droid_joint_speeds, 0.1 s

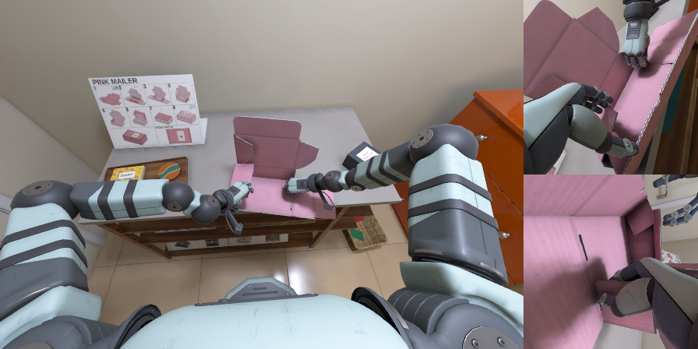R joints 101 29 13 96 -29 -1 -122, 498 -154 816, 44 5 -90, 2 100 7, 0, tips 14 32 104, 18 41 104, 3 41 103, -10 40 101. L joints 81 41 76 128 34 48 -65, 418 33 906, 15 -11 -98, -80 57 -18, 70, tips 12 1 105, 18 -80 105, 3 -84 106, -10 -80 103. Torso joints 774. Base. Head -4 56. Camera 119 -5 1496, 56 -4 -83, -7 -100 0

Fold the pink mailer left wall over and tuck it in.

[0.00, 0.00, 0.00, -0.01, 0.00, 0.00, 0.00, 1.00, 0.000, 0.000, 0.000, 0.000, 0.000, 0.000, 0.000, 0.000, 0.000, 0.000, 0.000, 0.000, -0.07, 0.15, -0.05, 0.03, -0.36, -0.05, -0.44, 0.00, 0.000, 0.019, 0.000, 0.000, -0.015, 0.001, 0.000, 0.000, 0.000, 0.000, -0.015, 0.000, 0.001, 0.001, 0.001, 0.01, 0.00, 0.00]
